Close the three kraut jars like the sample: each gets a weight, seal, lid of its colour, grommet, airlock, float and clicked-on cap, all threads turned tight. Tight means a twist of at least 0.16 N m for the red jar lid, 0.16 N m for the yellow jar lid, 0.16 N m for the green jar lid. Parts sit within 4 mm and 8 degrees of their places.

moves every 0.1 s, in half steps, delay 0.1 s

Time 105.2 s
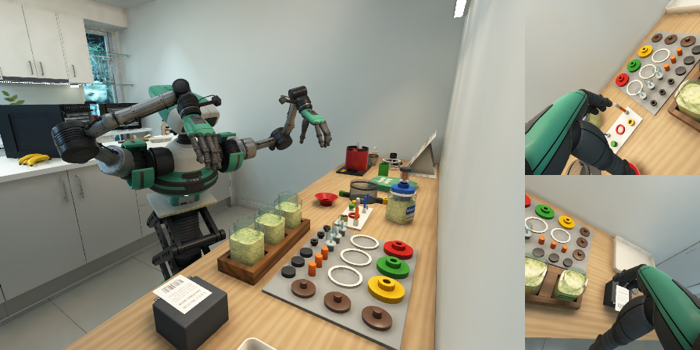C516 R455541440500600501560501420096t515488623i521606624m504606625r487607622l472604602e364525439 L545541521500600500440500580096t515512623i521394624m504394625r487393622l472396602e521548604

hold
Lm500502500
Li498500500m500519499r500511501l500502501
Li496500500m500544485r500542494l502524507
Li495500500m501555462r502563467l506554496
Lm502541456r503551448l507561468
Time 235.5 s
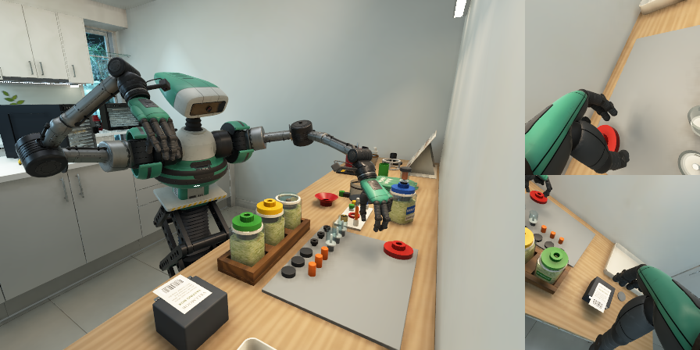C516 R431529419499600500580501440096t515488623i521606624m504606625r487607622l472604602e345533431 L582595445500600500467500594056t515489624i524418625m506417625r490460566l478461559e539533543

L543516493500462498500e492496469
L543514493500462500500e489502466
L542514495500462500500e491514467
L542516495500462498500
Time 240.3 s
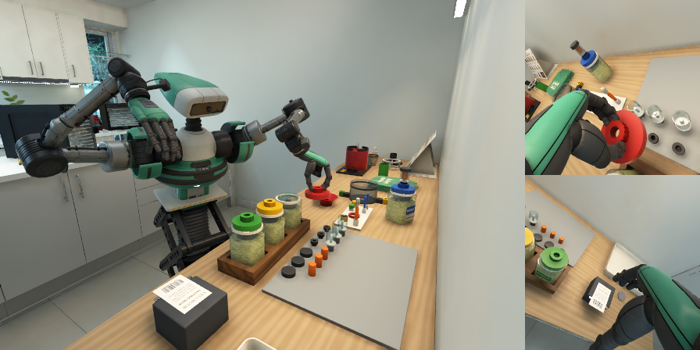C516 R431530419499600500580501440096t515488623i521606624m504606625r487607622l472604602e345533431 L537571474501600499405501468030t515476624i524431625m506430625r490457556l478458551e531509548

L408488541502466502500e483476485
L416498538502470502500e476468484
L437502529501476504500t502477493i498511497e477470488
L459502519503484504500
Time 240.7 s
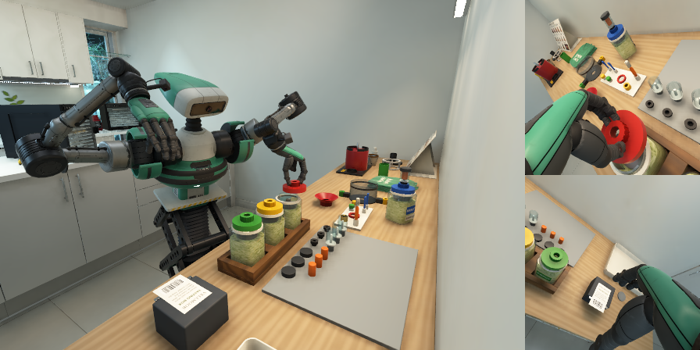C516 R431529419499600500580501440096t515488623i521606624m504606625r487607622l472604602e345533431 L520569482501600499415501448030t515476624i524431625m506430625r490457556l478458551e527503546

L479500508502492502500
hold
hold
L500500500500500502500
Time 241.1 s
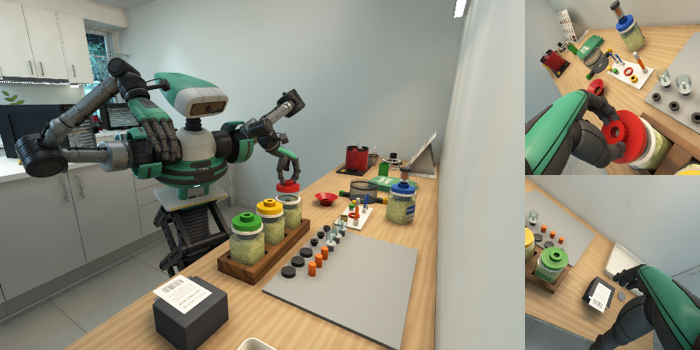C516 R431530419499600500580501440096t515488623i521606624m504606625r487607622l472604602e345533431 L517569483501600500417501445030t515476624i523431625m506430625r490457556l478458551e526502545

L500502500
L500512500
L500524500
L500528500
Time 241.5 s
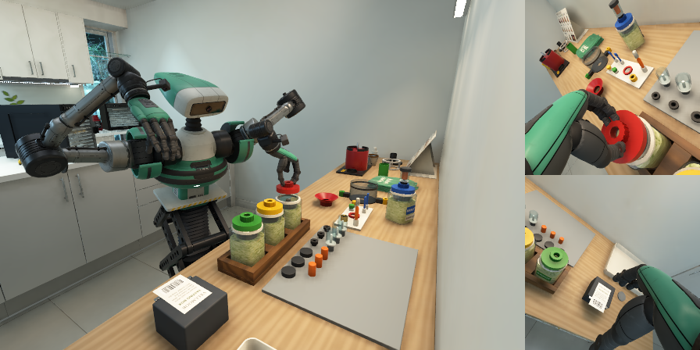C516 R431529419499600500580501440096t515488623i521606624m504606625r487607622l472604602e345533431 L517572483500600500417500445030t515476624i523431625m506430625r490457556l478458551e527503545

L502524500
L502520500
L500518500
hold
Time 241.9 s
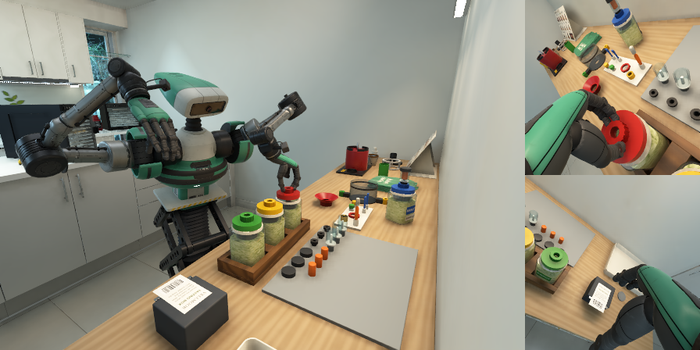C516 R431529419499600500580501440096t515488623i521606624m504606625r487607622l472604602e345533431 L518577483500600500417500445030t515476624i523431625m506431625r490457556l478458551e528505543

hold
hold
L500506500500522500500
L500506502500550500500
L500506502500576500500t502476493i499512497e513504554
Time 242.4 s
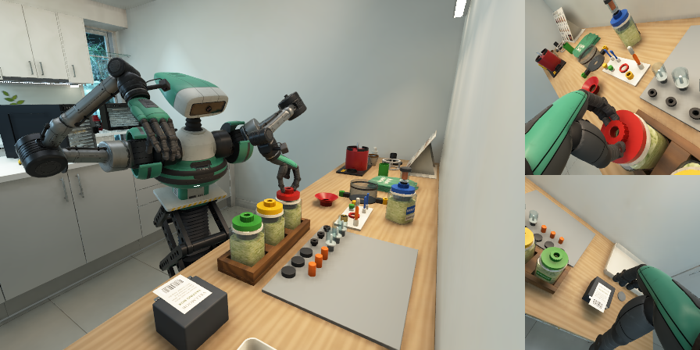C516 R431530419499600500580501440096t515488623i521606624m504606625r487607622l472604602e345533431 L518577483500600500411500454030t515476624i523431625m506431625r490457556l478458551e529505547

L500506502500596500500
L500506500502606500500t502475492
L500506500502606500500e535564601
L500506500500606500500e532588608
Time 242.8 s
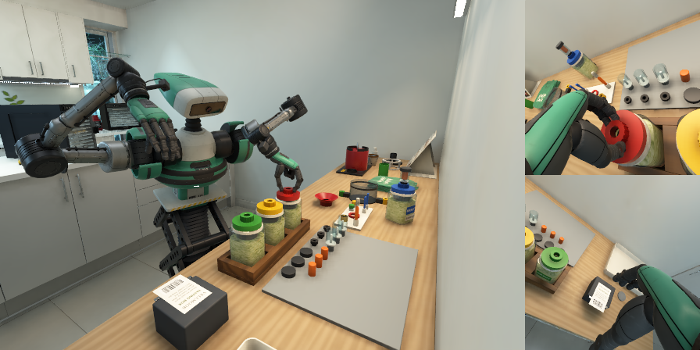C516 R431529420499600500580501440096t515488623i521606624m504606625r487607622l472604602e345533431 L517577483500600500402500522030t515476624i523431625m506431625r490457556l478458551e534512565

L502508500500608500500
L502508502500608500500
L500508502500606500500
L500508500500606500500t502474492i499512497m500512496
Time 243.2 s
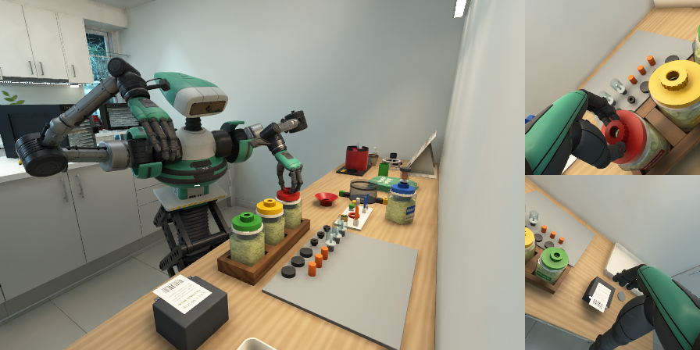C516 R431529420499600500580501440096t515488623i521606624m504606625r487607622l472604602e344533431 L517577483500600501446499584030t515476624i524431625m506431625r490457556l478458551e536530585

L502508500500604500500
L502508500500600500500
L502508500500598500500
L502508500500600500500
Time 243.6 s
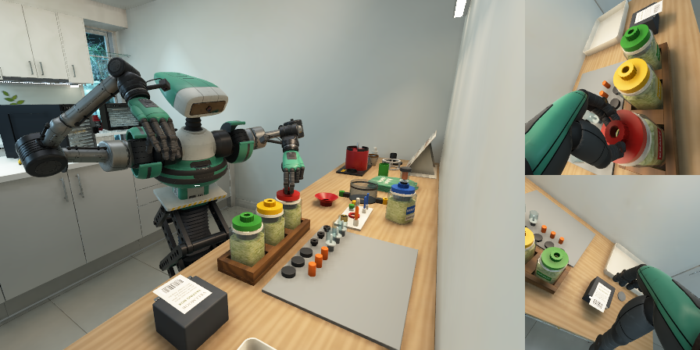C516 R431529420499600500580501440096t515488623i521606624m504606625r487607622l472604602e344533431 L517577483501600501517499599030t515476624i524431625m506431625r490457556l478458551e535535589

L502506500500604502500e514480450
L502506500500608502500
L500506498500608500500
L500506498500608500500e514476407
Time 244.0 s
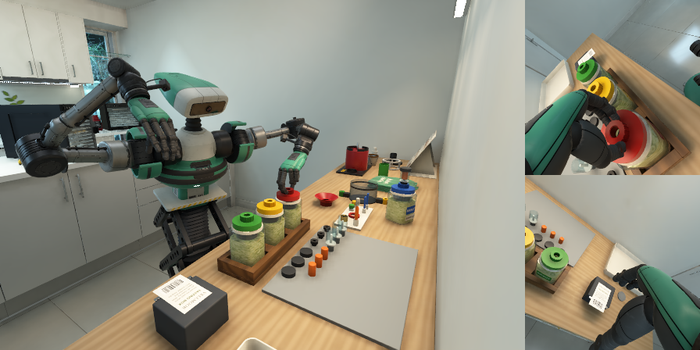C516 R431529419499600500580501440096t515488623i521606624m504606625r487607622l472604602e345533431 L518577483501600500580499560030t515476624i524431625m506431625r490457556l478458551e539531576

L500506498502608500500
L500506498502608500500e502482400
L500506498502606500500t501475492i498511497m500511496
L500506498502596500500e492490420
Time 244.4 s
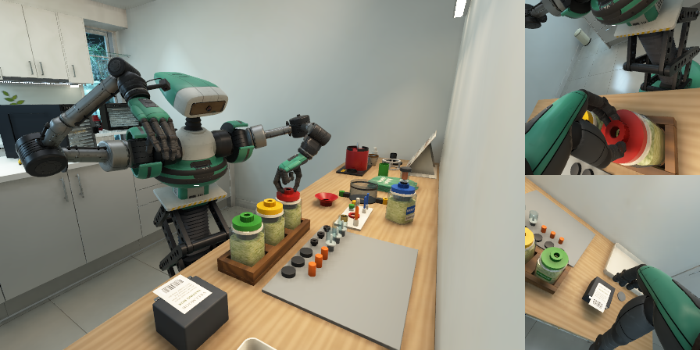C516 R431530420499600500580501440096t515488623i521606624m504606625r487607622l472604602e345533431 L518577483501600499599499486030t516476624i524431625m506431625r490457556l478458551e540527556

L500506500502580500500e489486435
L500504500502558500500t500474492i499512497
L500504500502538500500t500476493
L500504500500520500500t500489498i499505499m500505499
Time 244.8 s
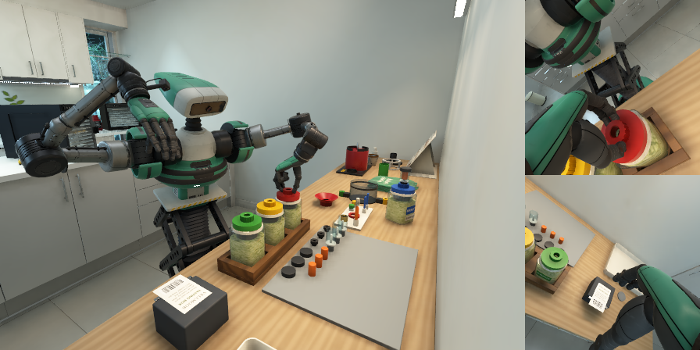C516 R431529419499600500580501440096t515488623i521606624m504606625r487607622l472604602e345533431 L518577483500600500579500439030t516476624i524431625m506431625r490457556l478458551e538525546

L498504500500506500500t501500500i499500500m499500500
L500504500500498500500t500501500i499499500m500499500
Lt500501500i500498500m500498500e498494498
L500502500500490500500t500501500i500497500m500498500
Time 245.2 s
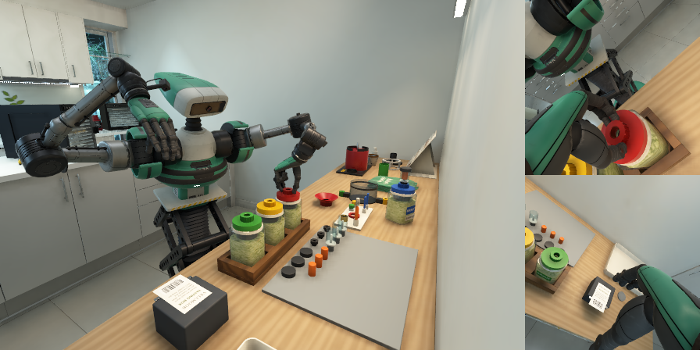C516 R431529419499600500580501440096t515488623i521606624m504606625r487607622l472604602e345533431 L518578483500600500576500435034t516478624i523430625m506430625r490457556l478458551e537525546

L498500500500478500500t500503500i500496500m500496500
L500498500500460500500t500509500i500491500m500491500r500502504l501502502
L500498500498440500500i500493500r500501504l501503503
L500500502498418500500t500505500r500502507l501502506e507502566
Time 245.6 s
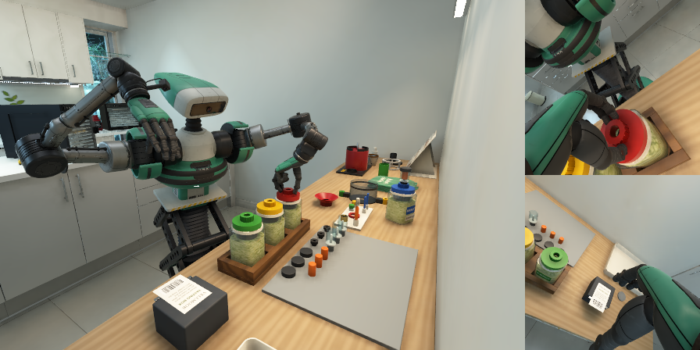C516 R431529419499600500580501440096t515488623i521606624m504606625r487607622l472604602e345533431 L518578483501600500589500454046t516484624i524423625m506423625r490458558l478459552e539526552

L500500502498402500500
L500498500498394500500r500500504l500500503
L500500502498390502500r500500502l500500502e496518599
L500500502498390502500r500500502l500500502
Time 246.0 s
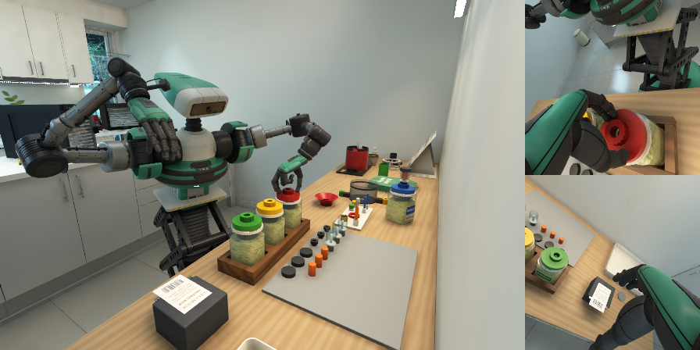C516 R431529419499600500580501440096t515488623i521606624m504606625r487607622l472604602e345533431 L518578483501600500597499524052t515487624i524420625m506420625r490459564l479461557e539528571

L500500500498390500500
L498500500498394500500r500500502
L498498500498398500500i500499500
L500498500500402500500
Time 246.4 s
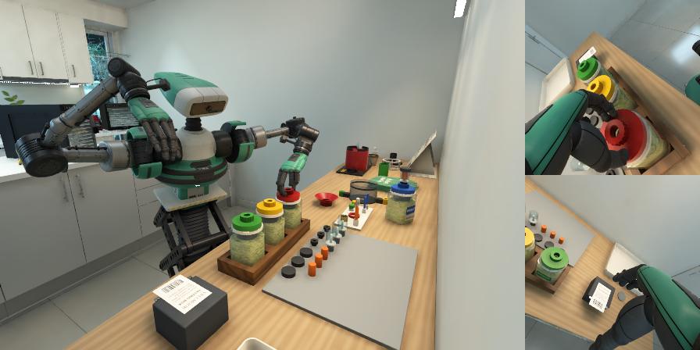C516 R431529420499600500580501440096t515488623i521606624m504606625r487607622l472604602e345533431 L518578483500600500550500586052t515487624i524420625m506420625r490459566l478461559e536534587

L500498498500404500500
L500500500500402500500
L500500500498400500500
L500498500498400500500
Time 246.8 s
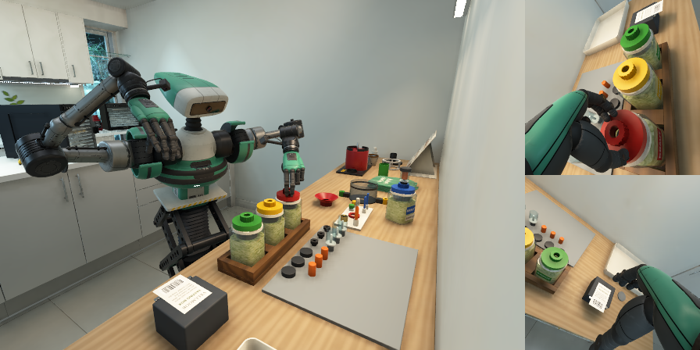C516 R431529419499600500580501440096t515488623i521606624m504606625r487607622l472604602e345533431 L517578483500600500481500598052t515487624i524420625m506420625r490459566l478461559e535534589

L500498498500396500500
L500500498502392500500
L500500498502390500500e503428385
L500498500502392500500t500497500i500503500m500502500e488424384
